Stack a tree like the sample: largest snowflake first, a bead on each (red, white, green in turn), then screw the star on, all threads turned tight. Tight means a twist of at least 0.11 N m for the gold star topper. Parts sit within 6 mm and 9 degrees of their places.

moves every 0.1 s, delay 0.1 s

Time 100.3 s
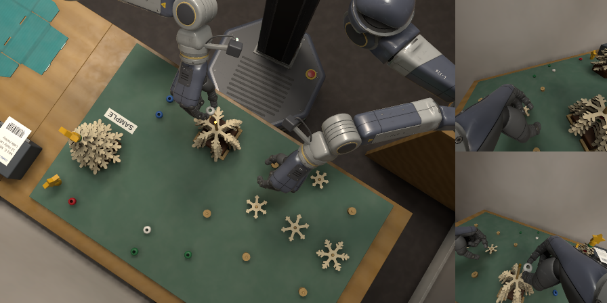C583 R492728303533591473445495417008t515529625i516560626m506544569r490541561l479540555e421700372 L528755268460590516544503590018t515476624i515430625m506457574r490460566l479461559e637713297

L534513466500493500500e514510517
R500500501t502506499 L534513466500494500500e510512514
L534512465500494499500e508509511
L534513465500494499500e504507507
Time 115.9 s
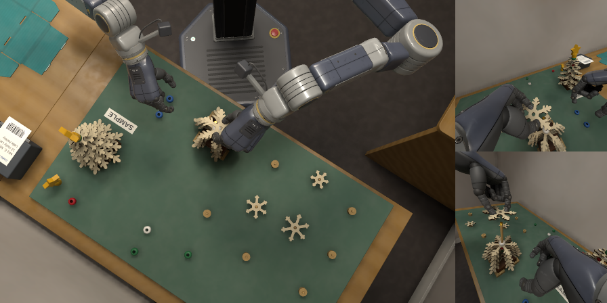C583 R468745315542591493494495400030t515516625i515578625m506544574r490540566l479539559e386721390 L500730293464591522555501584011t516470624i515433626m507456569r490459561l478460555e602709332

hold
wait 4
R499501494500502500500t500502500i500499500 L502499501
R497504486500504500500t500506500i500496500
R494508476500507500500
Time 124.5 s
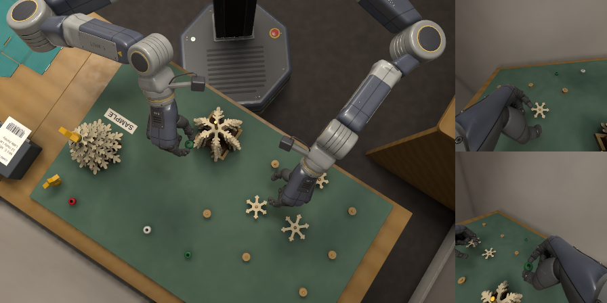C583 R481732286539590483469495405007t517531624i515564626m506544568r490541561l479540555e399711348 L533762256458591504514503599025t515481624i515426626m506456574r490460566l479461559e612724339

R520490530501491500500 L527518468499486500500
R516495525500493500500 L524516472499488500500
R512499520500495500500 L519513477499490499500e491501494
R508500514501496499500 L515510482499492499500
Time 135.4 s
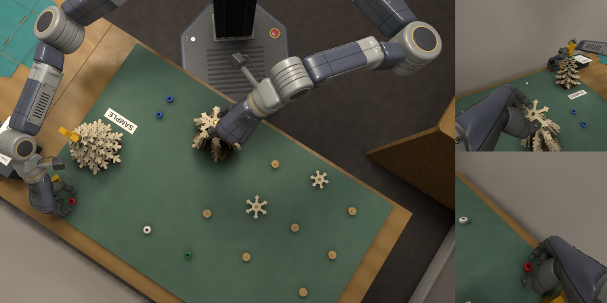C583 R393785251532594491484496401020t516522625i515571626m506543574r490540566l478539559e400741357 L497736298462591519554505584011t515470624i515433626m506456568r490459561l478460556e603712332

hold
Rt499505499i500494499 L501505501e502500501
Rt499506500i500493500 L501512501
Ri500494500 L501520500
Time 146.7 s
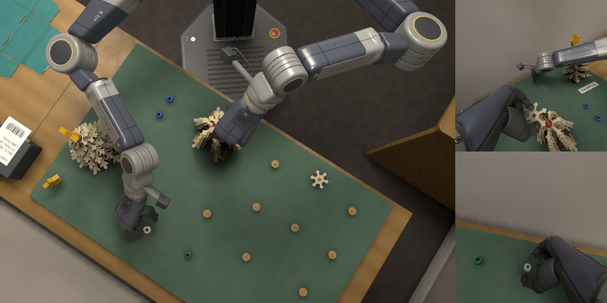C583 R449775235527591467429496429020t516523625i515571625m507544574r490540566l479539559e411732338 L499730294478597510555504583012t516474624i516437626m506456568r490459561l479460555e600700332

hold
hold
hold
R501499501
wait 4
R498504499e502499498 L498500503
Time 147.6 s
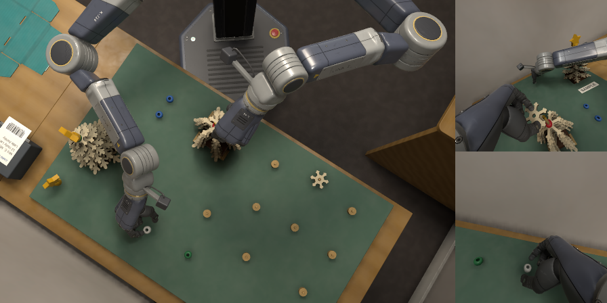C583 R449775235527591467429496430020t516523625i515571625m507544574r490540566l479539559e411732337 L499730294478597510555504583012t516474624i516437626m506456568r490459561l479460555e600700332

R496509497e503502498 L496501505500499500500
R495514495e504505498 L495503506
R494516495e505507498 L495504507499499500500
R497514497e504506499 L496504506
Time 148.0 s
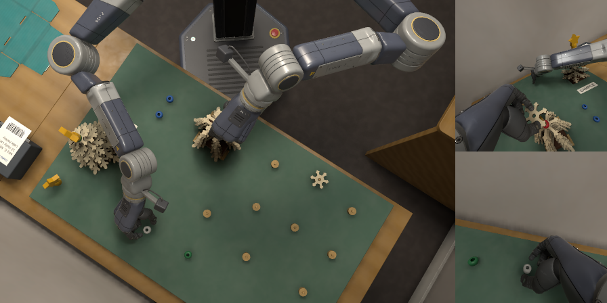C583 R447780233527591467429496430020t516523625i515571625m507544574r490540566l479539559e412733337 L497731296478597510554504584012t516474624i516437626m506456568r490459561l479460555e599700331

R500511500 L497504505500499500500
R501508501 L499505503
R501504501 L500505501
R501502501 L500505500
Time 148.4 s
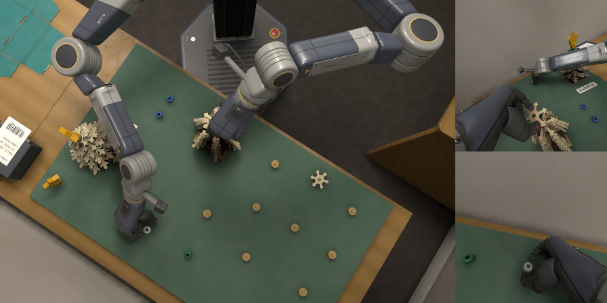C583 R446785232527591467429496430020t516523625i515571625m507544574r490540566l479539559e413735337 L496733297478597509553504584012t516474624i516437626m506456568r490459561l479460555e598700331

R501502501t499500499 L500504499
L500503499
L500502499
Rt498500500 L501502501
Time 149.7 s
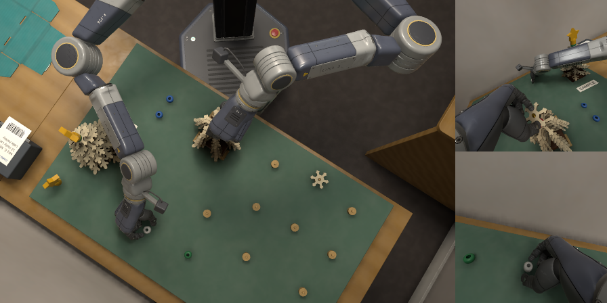C583 R446785232527591467429496429016t516525625i515568625m507544574r490540566l479539559e413736337 L496738297478597509554504584012t516474624i516437625m506456568r490459561l479460555e598702331

Rt499506499i500496500 L501519501e502508500
Rt499506499i500496500 L500515501e501504500
Rt499505500i500495500 L500509501t500496499i500503499
Ri500495500 Lt500499500i500501500
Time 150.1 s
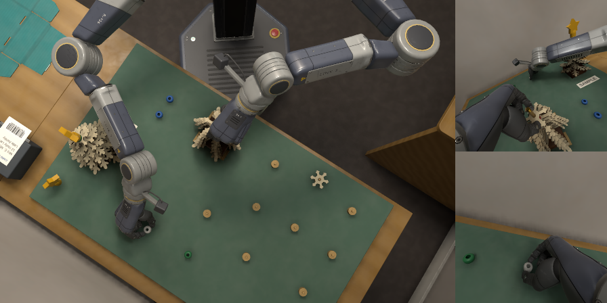C583 R446785232527591467429496429009t516529624i515564625m507544574r490540566l479539559e413736337 L496745297478597510554504584012t516474624i516437625m506456568r490459561l479460555e599705331

Rt499501499i500498499 L501500501t500501500i500499500
Rt499503498i501496498m500500498r500501498l500500499 Lt500502500i500498500
Rm500500497r500500497l500500497 Lt500504500i500497500
Rt499506499i501495499 Lt500505500i500496500
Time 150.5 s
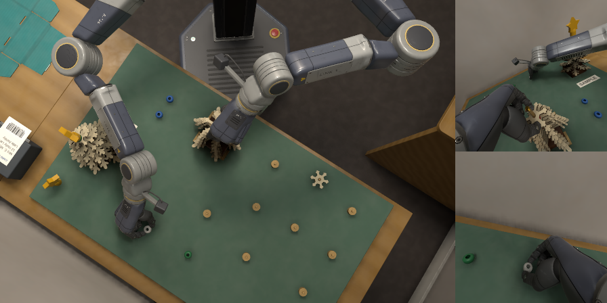C583 R446785232527591467429496429009t517529624i516562625m507544573r490540565l479539559e413736337 L496746297478597509554504584015t516475624i516435626m506456568r490459561l479460555e599706331

Ri500496500m500500497r500500497l500500498 Lt500508500i500490500m500500502r500500502l500500502
Rm500500497l500501498 Lt500506500r500501503
Rr500501498 Lt499503500i499495500m500500502
Lt499499500m500500504r500501503l500500502
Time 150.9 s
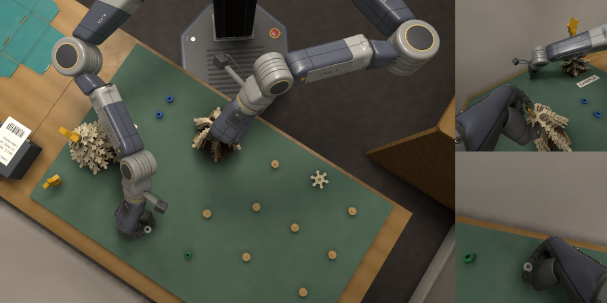C583 R446785232527591467429496429008t517530624i515562626m507544569r490540561l478540556e413736337 L496746297478597509554504584027t516483624i516426626m506456570r490459563l478460557e599706331

R500500501 Lr500500502
R500495501 L501500502t500498500r500500502
R501489502 Ll501500501
R503478505 L502499503
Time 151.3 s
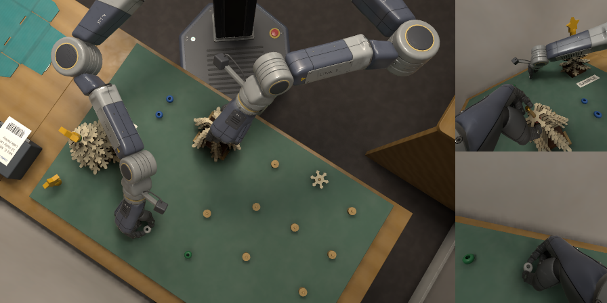C583 R446784232527591467429496430008t516530624i515562626m507544569r490541561l478540555e413735337 L496746297478597509554504584025t515481624i515426626m506456574r490460566l478460558e599706331

R506470511500499500500e493486501 L502498504l500501501
R514467523500496500500 L502492503l500501501
R520469533500494500500 L502486501
R523469537500494500500 L509482496
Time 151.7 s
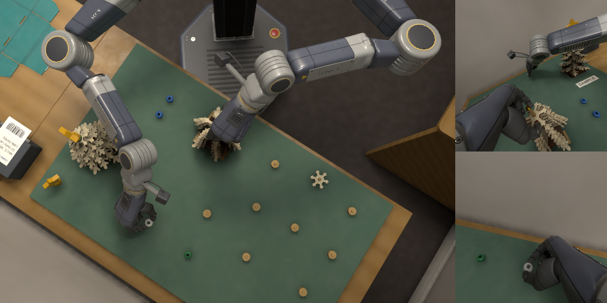C583 R450772239528591468432495427008t515530624i515562626m507544569r490541561l478540555e409731339 L497744297478597509554504584025t515481624i515426626m506456574r490460566l478461560e600705331

R524469538500494500500e488487509 L517482491
R525469538500493500500e490485507 L530485485500499500500
R525469538501493500500e492488506 L540490481499498499500
R525469538501493500500e494487504 L544504482498497498500
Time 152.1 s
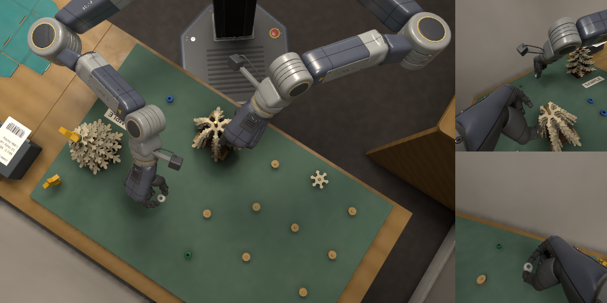C583 R461758255531590471439495421008t515530624i515562626m507544569r490541561l478540555e404726344 L506737292478597509553504585025t515481624i515426626m506456574r490460566l479461560e604704334

R525469539500493500500e496485502 L545518484498495496500
R524469539500493500500e497485501 L544526485498495495500
R524469538501493500500e501484497 L542527486497495495500
R524469538501493499500e501483497 L542528487497494496500
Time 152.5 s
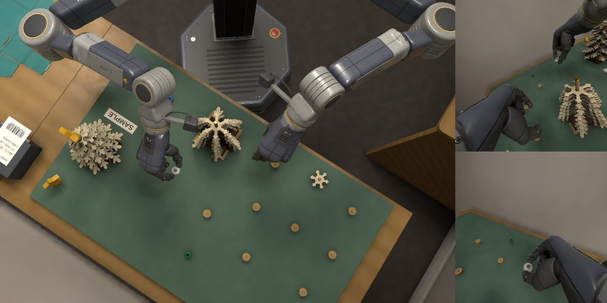C583 R472745272533591474448495415008t515530624i515562626m507544569r490541561l478540555e401720345 L526745284483598505547504588025t515481624i515426626m506456574r490460566l479461560e615708341

R525469538501493499500e504482494 L543528487498494496500
R524471537500494500500t502506499e507481492 L543527486498495495500
R523475536500494500500e509483491 L542527486498495495500
R521481533501494500500e508487491 L540526487498494495500
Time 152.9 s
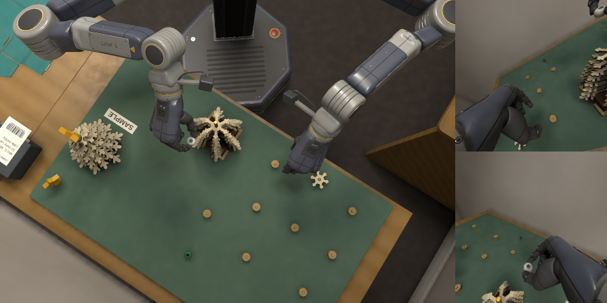C583 R482732288536591477456495411008t516530624i515562626m507544569r490541561l478540555e403712343 L545757277489599500540504592025t515481624i515426626m506456574r490460566l479461560e622713348

R518488529501495500500e509490491 L537524488498495495500
R515495524500496499500e507493494 L532520490498496496500
R512499519500497499500 L528517491499496497500
R508499513500498500500 L521514493499497497500
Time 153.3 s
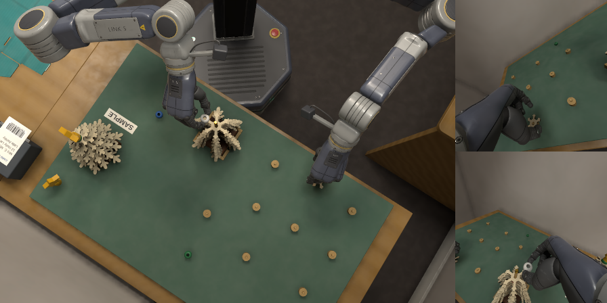C583 R490728299537590480462495408008t517530625i515562626m507544569r490541561l478540555e406707340 L560768271496600497533504594025t515481624i515426626m506456574r490460566l479461560e626718354

R505500508 L515510495499498498500e502501503
R502500505501499500500 L511507497499498499500e502500503
L508504498
L504502500
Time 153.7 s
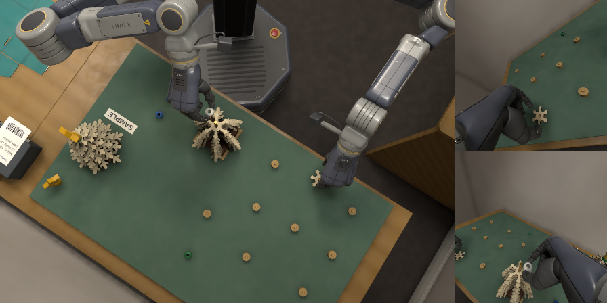C583 R492728302538591481464496407008t517531625i515562626m507544569r490541561l478540555e408705338 L567772269498600496530504595025t515481624i515426626m506456574r490460566l479461560e628719355

L501500501500500499500
hold
hold
hold
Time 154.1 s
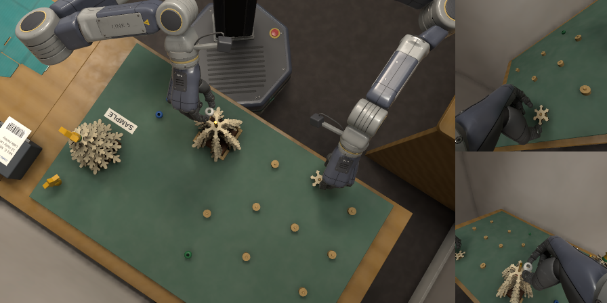C583 R492728302538591481464496407008t517531625i515562626m507544569r490541561l478540555e407705339 L568773268499600496530504595025t515481624i515426626m506456574r490460566l479461560e628720356

hold
L499499501
Rt500505499i501494498 L498499501
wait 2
L500499501
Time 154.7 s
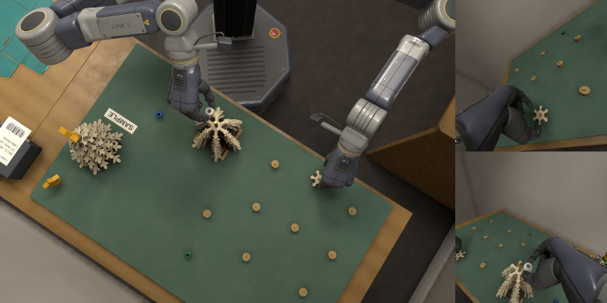C583 R492728302538591481464496407008t516530625i515562625m507544569r490541561l478540555e407705339 L567773268499600496530504595025t515481624i515426626m506456574r490460566l479461560e628720355

hold
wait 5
R502500498 L499506499
R504501495 L498513496
R506503493 L498518495
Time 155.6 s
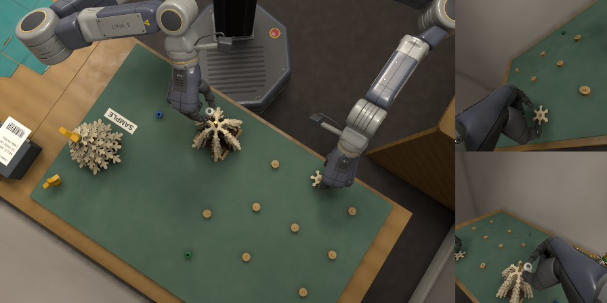C583 R492728302538591481464496407008t516530625i515561625m507544569r490541561l478540555e408705338 L567773268499600496530504595025t515481624i515426626m506456574r490460566l479461560e627720355

R507504493 L499520496
R506504495 L499518499
R504503497 L500514500
R502504498 L500510501e498503498
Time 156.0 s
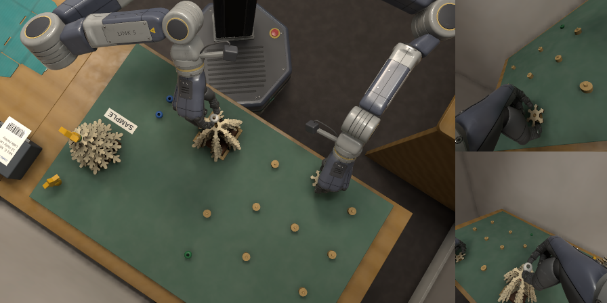C583 R495730298538591481464496407008t516530625i515561625m507544569r490541561l478540555e410706336 L567782266499600496530504595025t515481624i515426626m506456574r490460566l479461560e626725354

R500504499 L500506501
R499504500
R499503500499500500500
R499503500
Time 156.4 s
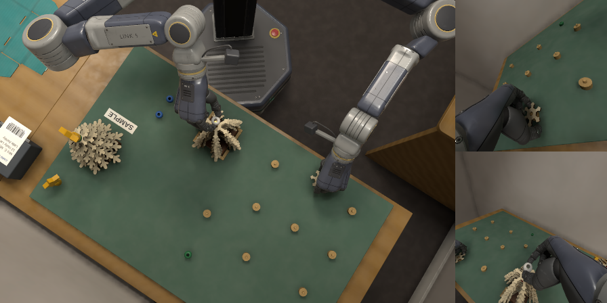C583 R495732297538591481464496407008t516530625i515561625m507544569r490541561l478540555e410707336 L567785266499600496530504595025t515481624i515426626m506456574r490460566l479461560e625726354

R500502500
R500502501
R500502501
R500501501 Lt500500501
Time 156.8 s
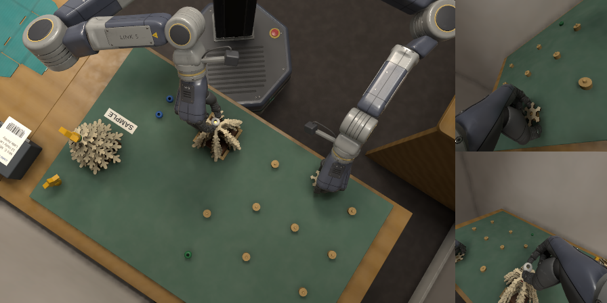C583 R495733297538591481464495407008t516530625i515561625m507544569r490541561l478540555e410708336 L567785266499600496530504595025t515481624i515426626m506456574r490460566l479461560e625726354

hold
hold
hold
R500506501i500496499 L500497501
R500513501 L500494501t501500500
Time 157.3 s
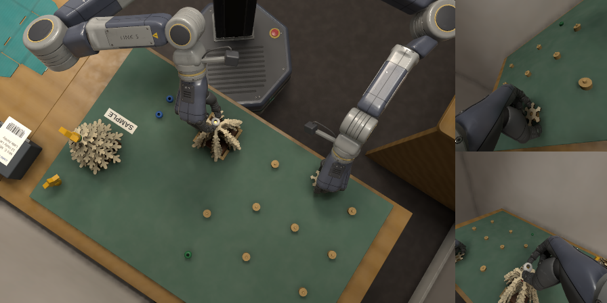C583 R495734297538591481464495407008t516530625i515561625m507544569r490541561l478540555e410708336 L567785266499600496530504595025t515481625i515426626m506456574r490460566l479461560e625726354

R499517501 L499493500
R499517502e498508502 L499495501t500494500i500505500
R500513502e498505501 Li500506500
R500508501t500504499i500496499e498503501 Lt500494500i500506500
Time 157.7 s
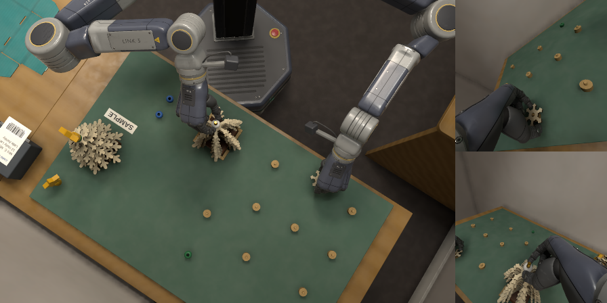C583 R495741297538591481464495407008t516530625i515562626m507544569r490541561l478540555e409712336 L566783266499600496530504595023t515480625i515426626m506456574r490460566l479461560e625725354

Rt500501500i500499500 Lt500498499i500507499
Rt500499500i500501500 L500500501i500507499
R500499501t500498500i500502500 Li500506500
Rt500497500i500503500 Lt500494499i500503499r500500499l500500499
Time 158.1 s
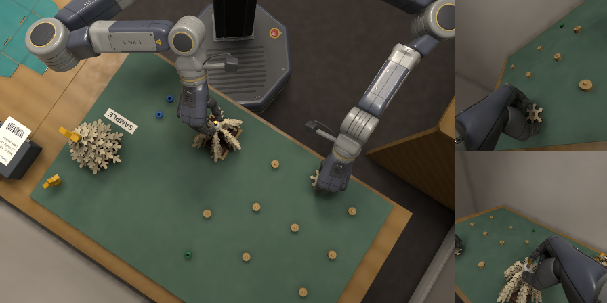C583 R495743297538591481464495407009t516529625i515563626m507544569r490541561l478540555e409713337 L567783266499600496530504595017t515476625i515433625m506456574r490460566l479461560e626725354

Rt500496500i499504500 Lt501493499i501503499m500500498r500500497l500499498
Rt500494500i500507500m500500502r500500502l500500502 Lt500493499i501504498m500500497l501500497
Rl501499503 Li501504499m500500497r500500497l501500497
Rt499498500 Lm500500497r500499498l500499498
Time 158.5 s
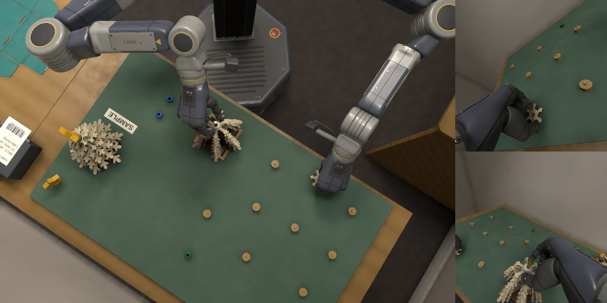C583 R495743297538591481464495407016t516525625i515567626m507544569r490541561l478540555e409713336 L567783266499600496530504595013t515472624i515434625m506456572r490460564l479461558e626725354

Rm499500502r500500502l500499503
Rm499500503
Rr500500502
Rr500500502
R500499502m500500501 L500500501
R500498502
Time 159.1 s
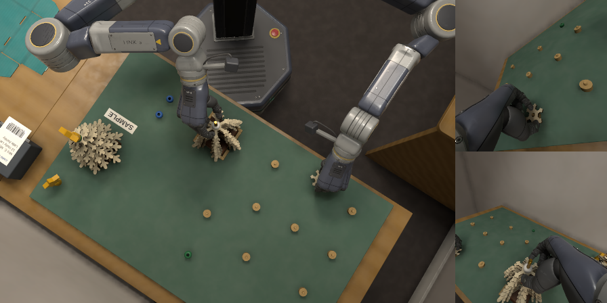C583 R495743297538591481464495407020t515523625i515571626m506544573r490541565l478539560e409713336 L567783266499600496530504595011t515471624i516434625m506456569r490459562l478460556e626725354

R500493502 L500501501
R499486502
R491482505
R482481507
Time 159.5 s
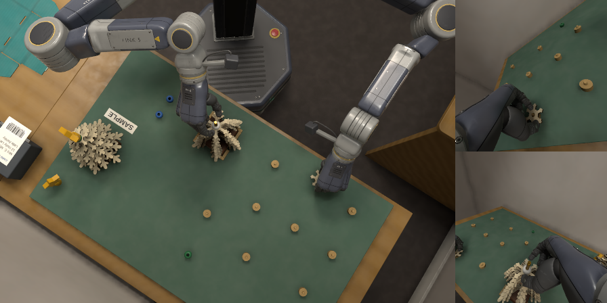C583 R495739298538591481464495407020t515523625i515571626m506544574r490541566l478539560e409711336 L567783266499600496530504595011t515471624i516434625m506456569r490459562l478460556e625725354

R476484506 L499495501
R475489501500501500500e480503521 L499488502
R480499487500502500500e487505515 L494478503
R487510473500502500500e495509506 L489470505500501500500
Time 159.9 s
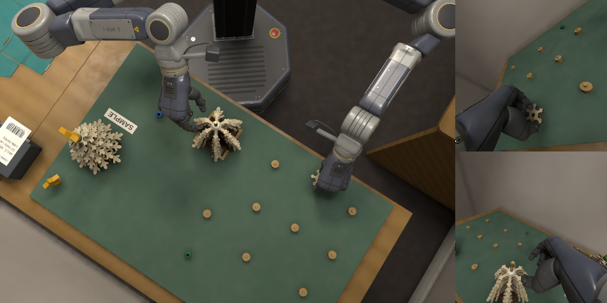C583 R485733298538591480463495407020t515523625i515571626m506544574r490541566l478539560e402711344 L566780266499600496530504595011t515471624i516435625m506456569r490459562l478460556e626724354

R493519462500503500500e502512498 L478467509500503500500
R496523456500503500500 L466466514500504500500
R497524454500503500500 L461466516500505500500e490480486
R497525454499504500500 L460466516500505500500e487479484
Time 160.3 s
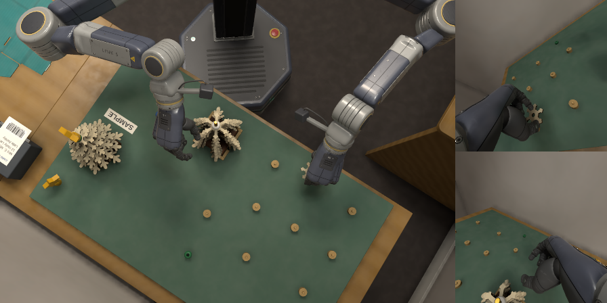C583 R482742281537591480459496409020t515523625i515571626m506544574r490541566l478539560e402716344 L555765271499600496535504594011t515471624i516435625m506456569r490459562l478460556e624717351

R497525454499504500500 L460465516500505500500e487480485
R498525454499504500500 L460466517500505500500e484480484
R498525453499504500500 L461466517501505501500e482480484
R498525453499504500500 L461466516501505501500e480481484
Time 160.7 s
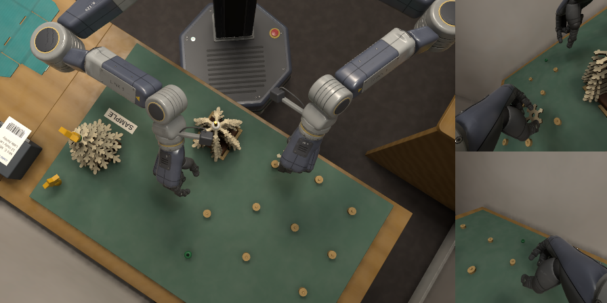C583 R480753260536591477454496411020t515523625i515571626m506544574r490541566l478539560e407721339 L537750278499600496542504591011t515471624i516435625m506456569r490459562l478460556e619708344

R498524453499504500500 L461466516500505500500e477480484
R498524454500503500500 L460467517500505500500e475481484
R498523456499503500500 L460470517500505500500e474482485
R499522458499504500500 L462475516500505500500e473485486
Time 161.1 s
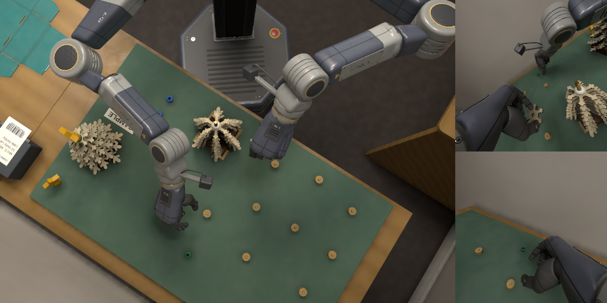C583 R478764239535591476450496414020t515523625i515571626m506544574r490541566l478539560e416725331 L520736285498600496548504587011t515471624i516435625m506456569r490459562l478460556e609698338

R499519464499503500500 L465483515500504500500e474488488
R500515470499502500500 L468490514500503500500
R500512477499502500500 L474495511500503501500
R501508483499502500500 L480498509
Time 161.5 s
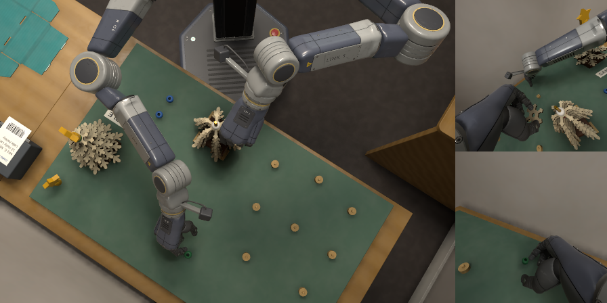C583 R477772224533591475447496415020t515523625i515571626m506544574r490541566l478539560e427728325 L505729291498600496553504584011t515471624i516435625m506456569r490459562l478460556e597692333

R501505488 L487500507
R501504491499501500500 L493501505500501500500
L497500502
hold
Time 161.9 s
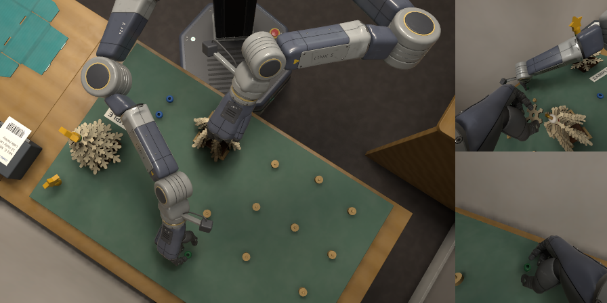C583 R476775218533591474445496416020t515523625i515571626m506544574r490541566l478539560e433729323 L499730293498600497555504583011t515471624i516435625m506456569r490459562l478460556e593692331

hold
R500499501
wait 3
L501500502
hold
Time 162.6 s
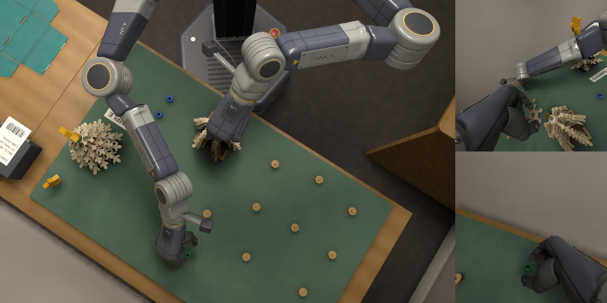C583 R476775218533590473445495417020t515523625i515571626m506544574r490541566l478539560e434729323 L499729293497600497555504583011t515471624i516435625m506456569r490459562l478460556e592692330

L501500501
hold
L501499501
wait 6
R499504499 L498500504
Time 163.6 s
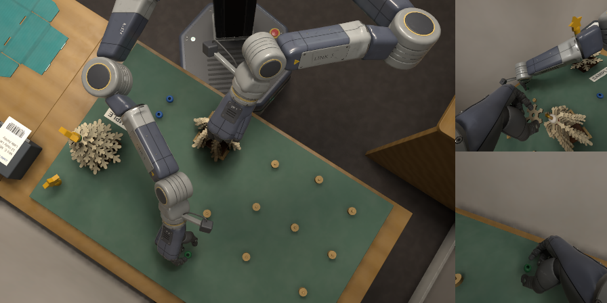C583 R476775218533590473445495417020t515523625i515571626m506544574r490541566l478539560e434729323 L500730293497600497555504583011t515471624i516435625m506456569r490459562l478460556e593692331

R497509496 L496501507499499500500
R496514494 L494503508499498500500
R495516494 L494504509500498500500
R497515497 L494504509e495497499
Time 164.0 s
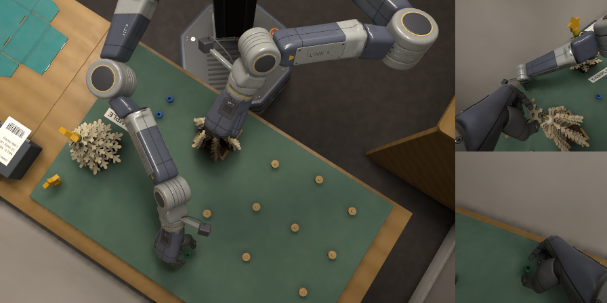C583 R475780215533591473445495417020t515523625i515571626m506544574r490541566l478539560e436731322 L498731296497600496553505584011t515471624i516435625m506456569r490459562l478460556e591692330

R500511500 L496505507
R500507501 L498505504500499500500
R500504501 L499505501
R500502502 L500505500
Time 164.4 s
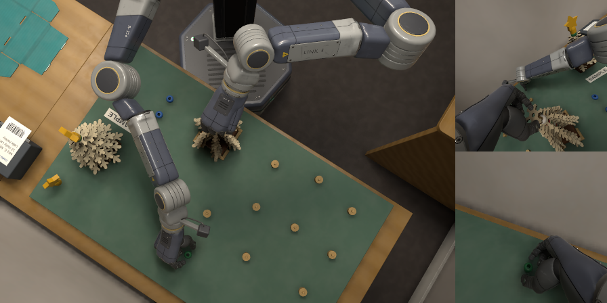C583 R474785215533590473445495416020t515522625i515571626m506544574r490541566l478539560e438733322 L496733298498600496552505585011t515471624i516435625m506456569r490459562l478460556e590691330

Rt500500499 L501504499
L501503498
L501502498
Rt499500500 L501502500
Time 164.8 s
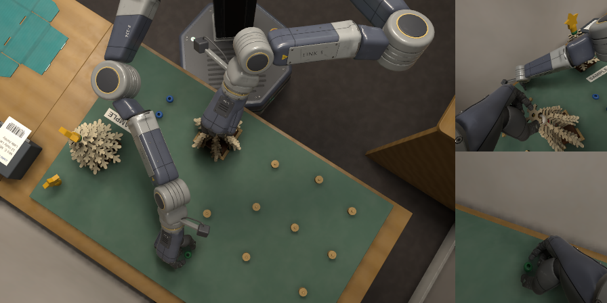C583 R474785215533590473445495416020t516523624i515571626m506544574r490541566l478539560e438733322 L496735297498600496552504585011t515471624i516435625m506456569r490459562l478460556e590692329

L501503502
hold
hold
Rt498500500
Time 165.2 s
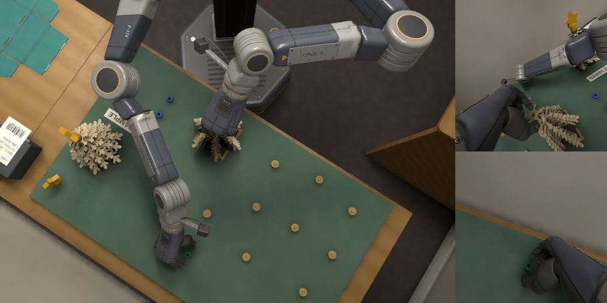C583 R474785215533590473445495416020t516523624i515571626m506544574r490541566l478539560e438733322 L496736297498600496552504585011t515472624i516435625m506456569r490459562l478460556e590693329

hold
Rt499503500i500494499 L500500501
R500501501t499504500 L500506501
Ri500494500 L500513501
Rt500504500i500496500 L500513501
Rt500504500i500496500 L500509501t500498500i500502500m500500499r500500499l500500499
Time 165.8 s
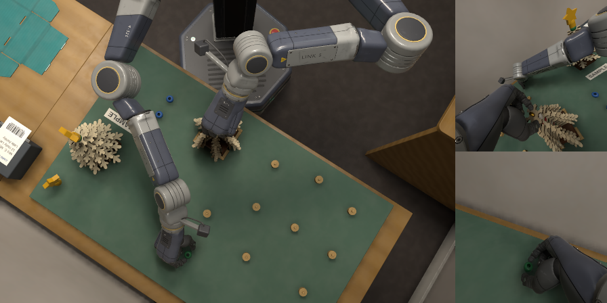C583 R475785215533590473445495416015t516525624i516566625m506544574r490541566l478539560e438733322 L496739297498600496552504585011t515472624i516435625m506456569r490459562l478460556e590694329

Rt499504500i500495500 L500505501t500499500i500501500l500500499
Rt499504500i500496500 Lt500501500i500499500m500500501r500500501l500500501
Rt499505500i500495500 Lt500502500i500498500m500500501r500500501l500500501
Rt499501500i500499500 Lt500504500i500496500
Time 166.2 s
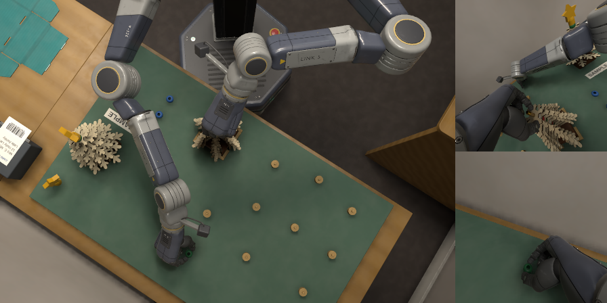C583 R475785215533590473445495416010t516527625i516561626m506544574r490541566l478539560e438733322 L496741297498600496552504585012t515472624i516434625m507456569r490459562l478460556e590696329

Rt499505499i500496499m500500499r500500499l501500499 Lt500505500i500495500
Ri501496498m500500497r500500497l501500497 Lt500515500i500485500m500500502r500500502l500500501
Rt499507499i501494499 Lt500516500i499485500
Rm500500497r500500497 Lt501515500i500491500m500500504r500500502l500500502
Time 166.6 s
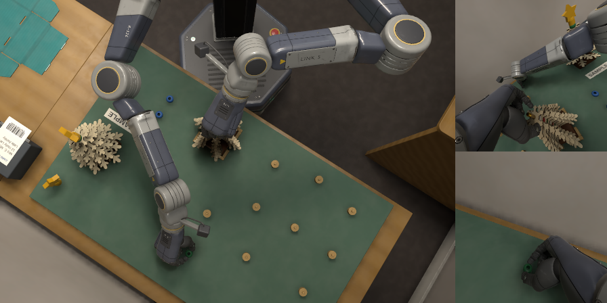C583 R474785215533590473445495416009t516527625i516560625m506544572r490541564l479539558e438733322 L496741297498600496552504585026t515481624i516424625m507456570r490459563l478460557e590696329

Rm500500497r500501498l500501498 Lt501510500i500498500r500500502
Lt501507500i500501500l501501502
L501500501t500504500
Lt500501500
